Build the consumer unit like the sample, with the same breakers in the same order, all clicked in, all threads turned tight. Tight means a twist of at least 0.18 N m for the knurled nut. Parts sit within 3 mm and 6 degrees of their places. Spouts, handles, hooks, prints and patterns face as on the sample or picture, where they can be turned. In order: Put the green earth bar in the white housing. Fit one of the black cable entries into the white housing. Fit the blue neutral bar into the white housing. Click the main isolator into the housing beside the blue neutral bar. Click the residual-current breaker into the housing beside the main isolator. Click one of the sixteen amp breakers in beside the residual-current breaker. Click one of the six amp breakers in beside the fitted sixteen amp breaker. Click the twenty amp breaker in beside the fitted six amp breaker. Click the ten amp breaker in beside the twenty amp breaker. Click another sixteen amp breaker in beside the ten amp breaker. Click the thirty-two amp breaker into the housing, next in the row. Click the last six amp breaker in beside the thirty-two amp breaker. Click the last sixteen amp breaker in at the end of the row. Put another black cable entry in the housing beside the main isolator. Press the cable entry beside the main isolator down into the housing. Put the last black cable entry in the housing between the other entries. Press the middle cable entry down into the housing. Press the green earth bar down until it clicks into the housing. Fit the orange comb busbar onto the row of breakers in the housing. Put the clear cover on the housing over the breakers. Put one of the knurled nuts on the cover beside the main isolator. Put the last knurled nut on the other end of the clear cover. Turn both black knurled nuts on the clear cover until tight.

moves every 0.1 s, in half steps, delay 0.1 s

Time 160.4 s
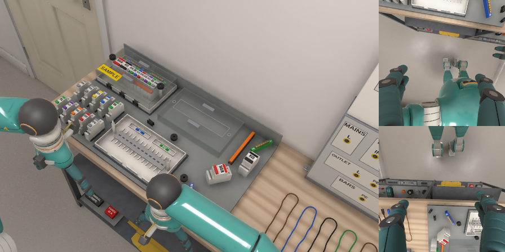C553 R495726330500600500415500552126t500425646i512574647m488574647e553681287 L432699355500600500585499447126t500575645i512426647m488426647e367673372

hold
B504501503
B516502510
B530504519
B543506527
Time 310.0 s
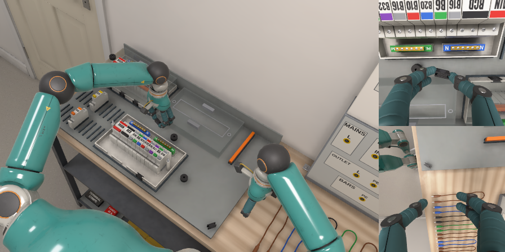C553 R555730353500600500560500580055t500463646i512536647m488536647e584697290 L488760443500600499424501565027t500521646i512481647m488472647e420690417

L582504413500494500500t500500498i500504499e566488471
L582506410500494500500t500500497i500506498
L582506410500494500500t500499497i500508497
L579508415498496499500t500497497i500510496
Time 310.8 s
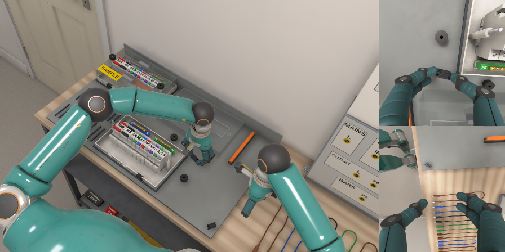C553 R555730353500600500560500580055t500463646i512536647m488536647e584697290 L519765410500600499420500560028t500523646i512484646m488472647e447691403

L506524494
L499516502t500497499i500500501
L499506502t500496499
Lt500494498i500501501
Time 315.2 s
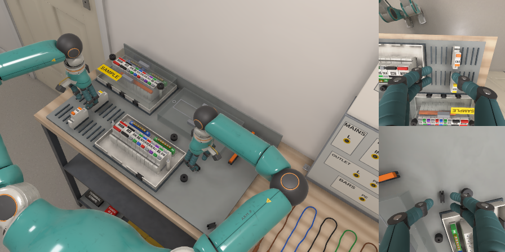C553 R521765407500600499425499434032t500475645i512524646m488524647e570702352 L415737451501600499422501562038t500528646i512473647m488473647e357685405

R500518500500500500500 L403480540502502501500e464514482
L419484533
L443490525
L467492514
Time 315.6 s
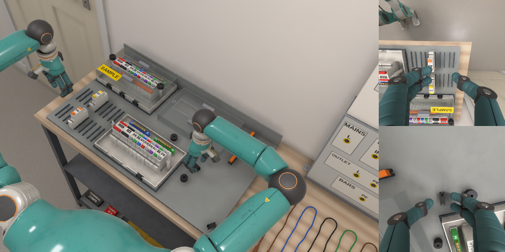C553 R521767407500600499425499434032t500475645i512524646m488524647e570703353 L397734458501600499422501563038t500528646i512473647m488473647e351688401

L486496507
hold
hold
hold
R497504501500498500500t500504500i500495500m500495500
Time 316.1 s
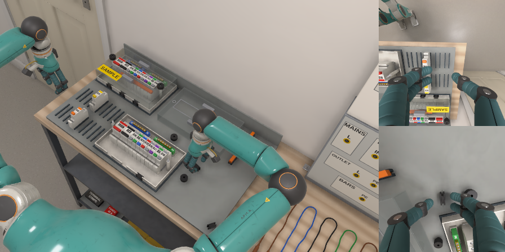C553 R521767407500600499425499434032t500475645i512524646m488524647e570703353 L395733459501600500422501563038t500528646i512473647m488473647e351688401

R496508502500496500500
R496516502500496500500t500504500i500495500m500495500
R497520501t500504500i500495500m500495500
R498520499t500504500i500495500m500495500
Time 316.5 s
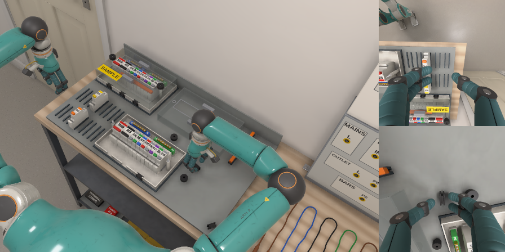C553 R520770408500600499427499432023t500479645i512519646m488519647e570704354 L395733459501600500422501563038t500528646i512473647m488473647e351688401

R500514500t500504500i500495500m500495500
Rt500504500i500495500m500495500
Rt500504500i500495500m500495500
R500500500t500504500i500495500m500495500
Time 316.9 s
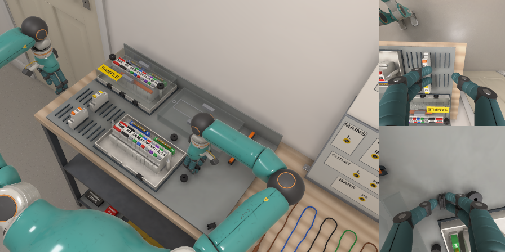C553 R520772408500600499427499432012t500484645i512513647m488513647e570705354 L395733459501600500422501563038t500528646i512473647m488473647e351688401

Rt500504500i500495500m500495500
Rt500506498i500495498m500494498
R500498500t500522488i500483491m500483491
R500488500t500535476i500472483m500472483
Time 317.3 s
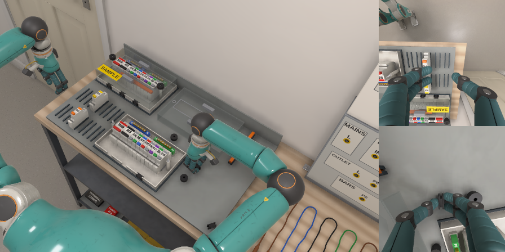C553 R520772407500600499427499432006t500487645i512510646m488510646e570705354 L395733459501600500422501563038t500528646i512473647m488473647e351688401

R500472500t500538472i500469481m500469481
R492450502500498500500m500469481 L498500499
R482434502t500536474
R462432504500498500500e477466514
